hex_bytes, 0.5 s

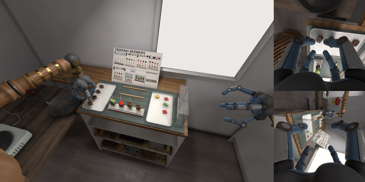R 452 499 393, -92 33 23, -5 -67 74, 112, tips 0 -66 179, 66 0 179, 0 66 178, -66 0 178. L -354 649 606, 0 100 -1, -61 1 79, 46, tips 0 33 179, 33 0 179, 0 -33 179, -33 0 179. Base. Head 7 45. Camera 759, 0 71 71, 100 0 0

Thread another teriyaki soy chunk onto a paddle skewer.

7FD7FF7FD8008008006CF8008008008008008008008008008008008007F98089F17F27F07ABC38800800800800800800800800800800800800800800800800800
